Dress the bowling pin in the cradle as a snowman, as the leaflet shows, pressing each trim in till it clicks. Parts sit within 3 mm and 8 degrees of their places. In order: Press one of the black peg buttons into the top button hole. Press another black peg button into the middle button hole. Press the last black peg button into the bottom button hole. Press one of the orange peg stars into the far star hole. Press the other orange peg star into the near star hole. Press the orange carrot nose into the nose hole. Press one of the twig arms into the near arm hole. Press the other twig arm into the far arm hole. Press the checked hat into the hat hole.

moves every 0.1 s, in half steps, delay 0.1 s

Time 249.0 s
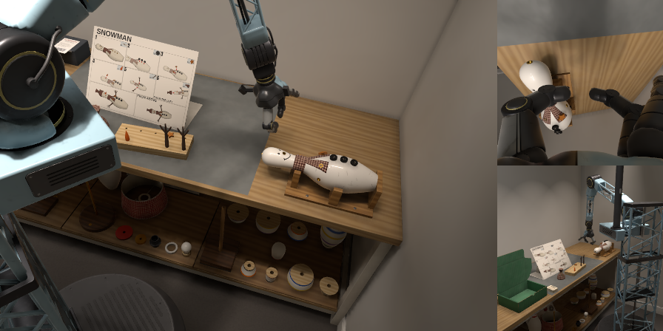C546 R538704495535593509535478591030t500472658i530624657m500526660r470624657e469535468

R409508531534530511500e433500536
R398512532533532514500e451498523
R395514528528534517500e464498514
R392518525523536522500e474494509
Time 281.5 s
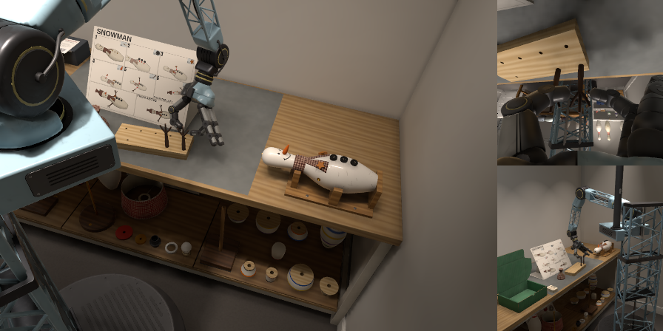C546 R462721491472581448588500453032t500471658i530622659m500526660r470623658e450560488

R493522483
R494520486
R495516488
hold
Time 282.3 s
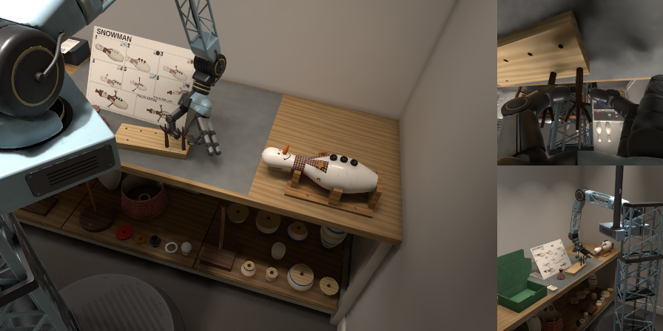C546 R460727486472581448588500453032t500471658i530623659m500526660r470623658e450564489

Rm500495500
R500500500t500503500m500495500
Rt500503500m500495500
Rt500503500m500495500
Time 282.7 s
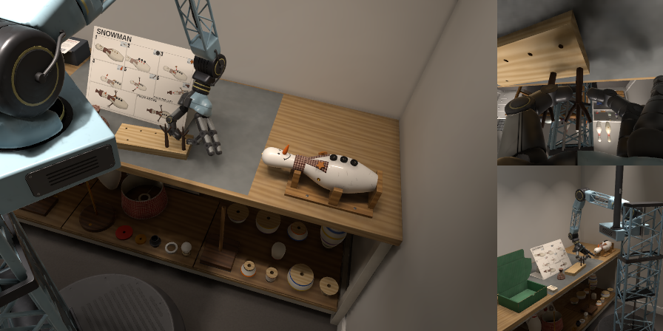C546 R460727487472581448588500453022t500476658i530624657m500521660r470623658e450564489

Rt500503500m500495500
Rt500504500m500495500
Rt500504500m500495500
Rt500504499m500495500
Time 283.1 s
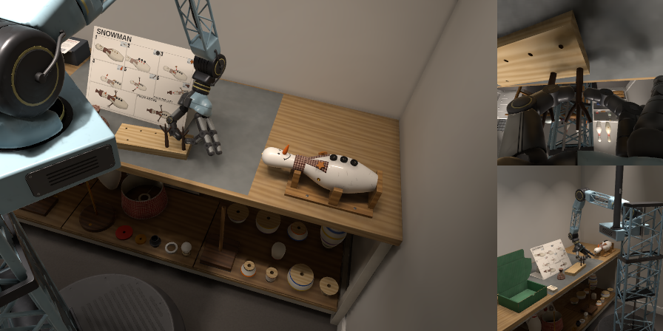C546 R460727487472581448588500453013t500479658i530625657m500515660r470623658e450564489

Rt500505499m500495500
Rt500503498i500499501m500495497r500500499
Rt500507495i500494505m500488492r500497502
Rt500511492i500493506m500481487r500494505
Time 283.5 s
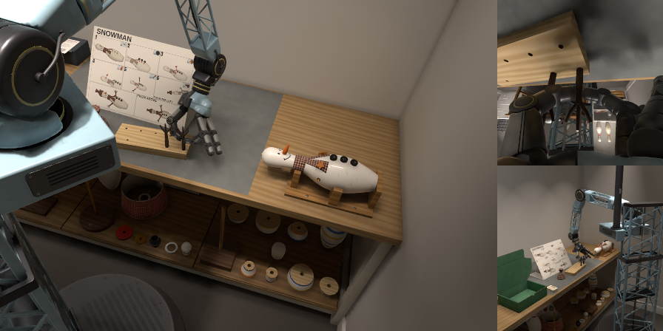C546 R460727487472581448588500453007t500482658i530624657m500512660r470622660e450564489

R500494500t500511493i500492506r500493505
R500486500t500512494i500492506m500481489r500494504
R500478500i500492506r500496503
R500474500i500492505r500499501
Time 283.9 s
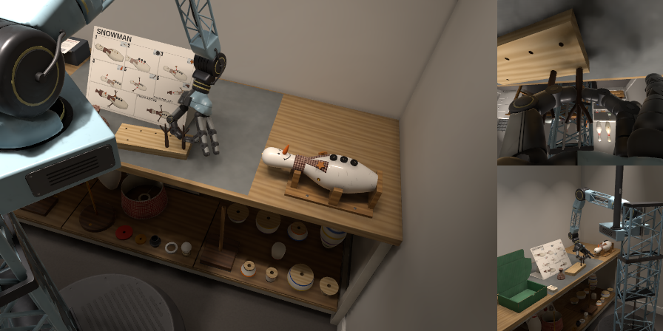C546 R460725487472581448588500453005t500483657i530615665m500511659r470608670e450563488

R500472500i500492505
R500474500i500492505m500480488
R500482500i500492505
Rt500511494i500492505r500499500
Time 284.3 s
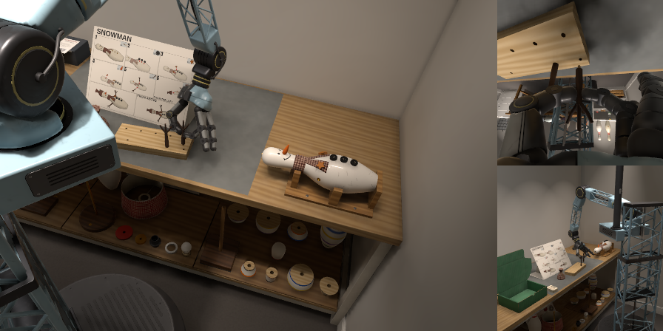C546 R460720487472581449588500453005t500483657i530605671m500511659r470609670e449558487

Ri500492504
hold
R501498498i500496502r500496502
R508490494503500497500i500497501r500493504
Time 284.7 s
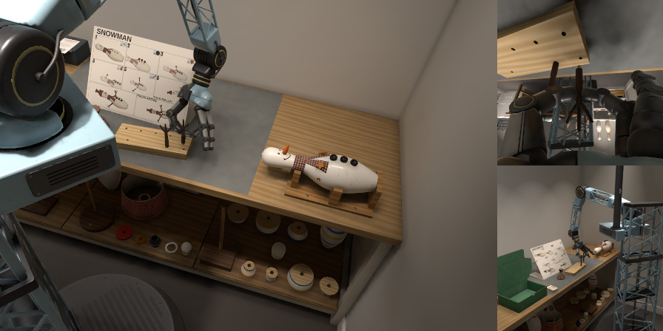C546 R460719487472581448588500453005t500483657i530597675m500511659r470607670e449557487

R516478488509502490500
R530474478521504479500r500495503
R543476469532506470500
R554482462538508466500
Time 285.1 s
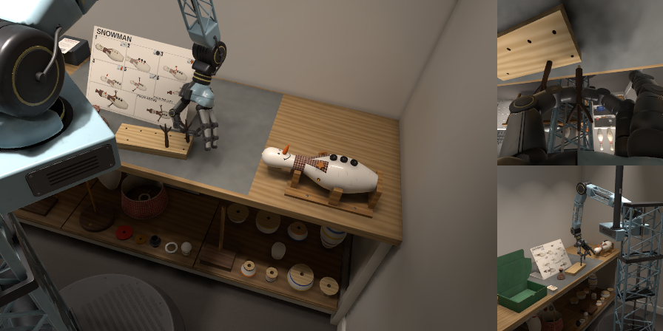C546 R465716484480588458587496451005t500483657i530594676m500511659r470600674e448549485

R560488460538508464500
R561492458536506463500
R561494458536506465500
R564496457537506467500
